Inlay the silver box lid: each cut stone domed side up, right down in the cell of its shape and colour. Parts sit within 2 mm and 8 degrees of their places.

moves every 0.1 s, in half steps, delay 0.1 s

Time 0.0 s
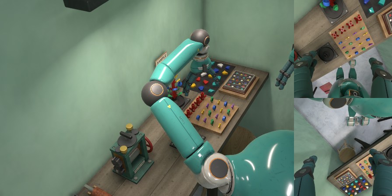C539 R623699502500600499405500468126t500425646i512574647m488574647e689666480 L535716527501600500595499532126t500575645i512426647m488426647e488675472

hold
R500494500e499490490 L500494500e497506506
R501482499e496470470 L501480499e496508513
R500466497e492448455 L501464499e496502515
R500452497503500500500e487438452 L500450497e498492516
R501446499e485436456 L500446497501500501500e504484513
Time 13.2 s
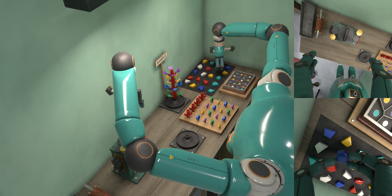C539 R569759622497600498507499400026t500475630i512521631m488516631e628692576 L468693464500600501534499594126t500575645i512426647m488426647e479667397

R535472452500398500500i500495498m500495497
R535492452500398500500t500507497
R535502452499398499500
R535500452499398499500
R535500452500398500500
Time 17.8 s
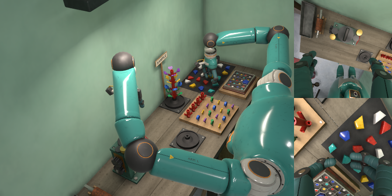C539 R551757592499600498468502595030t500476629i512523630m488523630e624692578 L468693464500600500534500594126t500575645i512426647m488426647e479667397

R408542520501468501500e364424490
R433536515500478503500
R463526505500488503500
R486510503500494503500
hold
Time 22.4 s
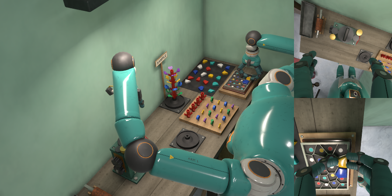C539 R603760591498600499584501446016t500481630i512515631m488514631e666709550 L468693464500600501534499594126t500575645i512426647m488426647e479667397

Rt500502499i500499499m500499499
R500498500t500499500i500501500m500501500
Rt500498500i500502500m500502500
Rt500496500i500504500m500504500
Ri500506500m500506500
Ri500504500
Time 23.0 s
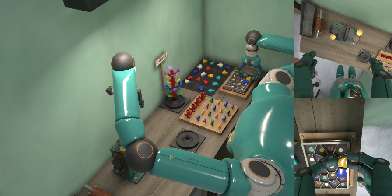C539 R603760591498600499584501446020t500479630i512517631m488516631e666709550 L468693464500600501534499594126t500575645i512426647m488426647e479667397

hold
R499498501t500508500i500494500m500495500
R496492501500502500500t500507500
R477484505501510501500
R445478515504528504500t500503499i500495499m500494499
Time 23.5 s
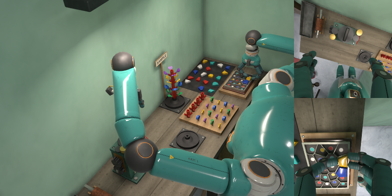C539 R602759591498600499584501446017t500483630i512516631m488517631e665708550 L468693464500600501534499594126t500575645i512426647m488426647e479667397

R413478523506544506500t500502500m500495500
R392486530507554507500t500503500
R382496531508560511500t500499500i500499500m500499500
R379498531507562513500t500502498i500497499m500498499
R381498532505562514500t500500499i500499500m500499499e414468555
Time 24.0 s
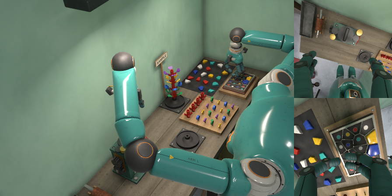C539 R579755597494600505555508417008t500486630i512512630m488511631e651705565 L468693464500600500534499594126t500575645i512426647m488426647e479667397

R379500534507562516500t500502499i500499499m500498499e414456547
R381502532505562517500t500504499i500498499m500497499
R379506531504562518500t500501501i500501501m500501501
R378514532503562520500i500501501
R382532531501560521500t500499501m500502501
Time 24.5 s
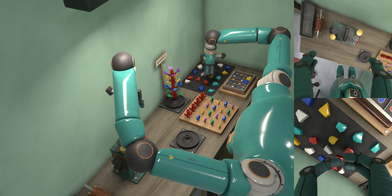C539 R547755606487598515499515401003t500489628i512510630m488509630e626693577 L468693464500600500534499594126t500575645i512426647m488426647e479668397

R394542528501552518500
R423538522501538516500
R455526513500524511500
R483514505
hold
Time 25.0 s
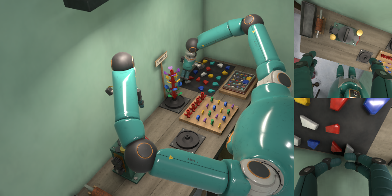C539 R522763613482596522457512411006t500488629i512511630m488511631e597676576 L468693464500600501534499594126t500575645i512426647m488426647e479668397

R501502499500500500500
hold
hold
hold
hold
R503500500
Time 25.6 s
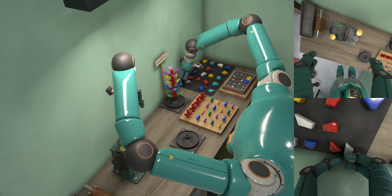C539 R522764613481596522456512411006t500488629i512511630m488511631e596675576 L468693464500600501534499594126t500575645i512426647m488426647e479668397

hold
hold
R501508501500502500500
R503516500500504500500
R509512494
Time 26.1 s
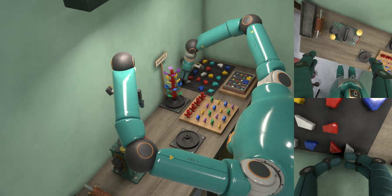C539 R523765613482596522455512411006t500488629i512511630m488511631e596676576 L468693464500600501534499594126t500575645i512426647m488426647e479668397

R513504490
R523500483
R527500479
R530500476
R530500479
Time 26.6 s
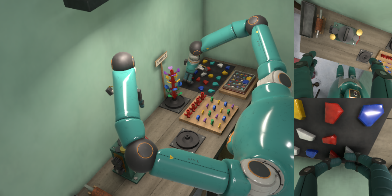C539 R528766609482596522455512412006t500488629i512511630m488511631e602678577 L468693464500600501534499594126t500575645i512426647m488426647e479668397

R519490488
R506482497
R500488500
R500496500
hold
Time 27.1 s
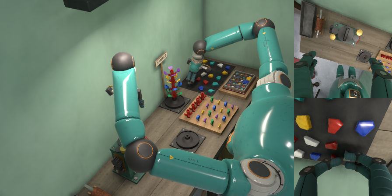C539 R531764607482596522455512412006t500488629i512511630m488511631e611684579 L468693464500600501534499594126t500575645i512426647m488426647e479668397

hold
hold
hold
R499500501
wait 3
R504492513499500499500t500492500i500508500m500508500
R512484530496498496500t500484501i500516500m500516500
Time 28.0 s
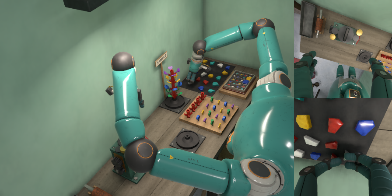C539 R531763607482596522455512412006t500488629i512511630m488511631e611683579 L468693464500600501534499594126t500575645i512426647m488426647e479668397

R523484553492494494500t500485501m500515500
R533490574489492491500
R537498584487490490500
R537502584487490490500
R533508580489492491500t500500499e421480493
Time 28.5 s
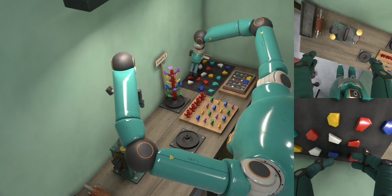C539 R538761622486598513460507408038t500472630i512526631m488527631e607681578 L468693464500600501534499594126t500575645i512426647m488426647e479668397

R529516573490492493500e415504493
R526526561492492494500e414526497
R516526548494494497500
R509518530
R505508511
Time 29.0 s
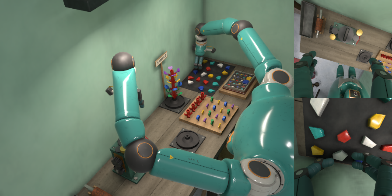C539 R545765640491600504467501406038t500472629i512527631m488527631e585683577 L468693464500600500534499594126t500575645i512426647m488426647e479668397

R503502503500500500500
hold
hold
hold
R501508499t500505500i500495500m500495500
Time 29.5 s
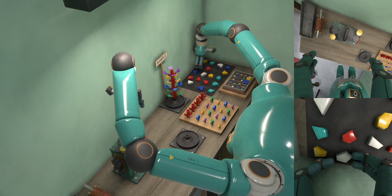C539 R545766641491600503467500406038t500472629i512527631m488527631e584685577 L468693464500600501534499594126t500575645i512426647m488426647e479668397

R501518499
Rt500505500i500495500m500495500
Ri500495500m500495500
Rt500502500i500495500m500495500
Rt500502500i500495500m500495500
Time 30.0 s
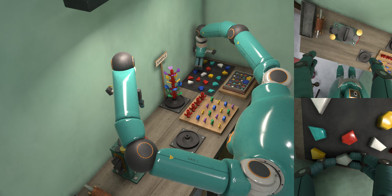C539 R545769641491600503467500406027t500477629i512521631m488521631e583686577 L468693464500600501534499594126t500575645i512426647m488426647e479668397

Rt500499499i500499499m500499499
Rt500502498i500498498m500498498
R503498500500498500500t500504498i500497498m500497498
R516482490500486497500t500504498
R531466478500470497500t500506498i500496499m500495498
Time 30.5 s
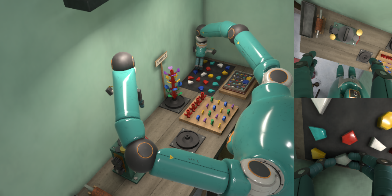C539 R546768641491600503468500405026t500476629i512519630m488520631e583686577 L468693464500600501534499594126t500575645i512426647m488426647e479668397

R546458464499456499500i500495499
R554458456499446499500
R556458454497442497500i500495498e644542505
R564452446500430497500e643570498
R580442442501420496500
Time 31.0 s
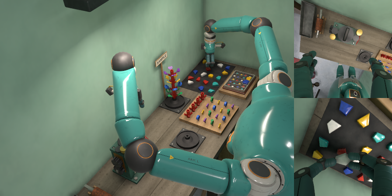C539 R557759631492600499509500400026t500477630i512519631m488520631e611684578 L468693464500600501534499594126t500575645i512426647m488426647e479668397

R593448438500414497500
R596466432499408499500
R599486429499404499500
R599498426496404499500
R597514428494404500500e581526443
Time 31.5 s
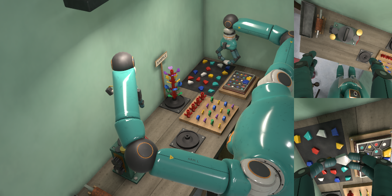C539 R581749614494600497579503438026t500477630i512519631m488520631e643701570 L468693464500600501534499594126t500575645i512426647m488426647e479668397

R593532429494406500500e583504433
R579536440496422501500e569498439
R554528458496446501500e547500454
R530522476497468500500e523506475
hold
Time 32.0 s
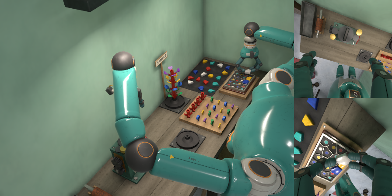C539 R603755597496600491600504508026t500477630i512519631m488520631e662704555 L468693464500600501534499594126t500575645i512426647m488426647e479667397

hold
hold
R500500500
R501508499504500501500
R501518499508498500500
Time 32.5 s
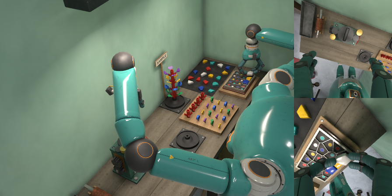C539 R604757596497600491599504514026t500477630i512519631m488520631e663705554 L468693464500600501534499594126t500575645i512426647m488426647e479667397

R501518499
R500514500503500500500
R500510500
hold
hold
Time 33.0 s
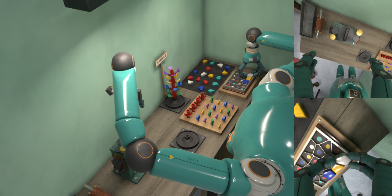C539 R604761596497600495599504515026t500477630i512519631m488520631e664706552 L468693464500600501534499594126t500575645i512426647m488426647e479667397

R500498500t500504498i500496498m500496499
Rt500502500i500499500m500499500
R500498500t500499500i500501500m500501500
Rt500498500i500502500m500503500
Rt500496500i500504500m500504500
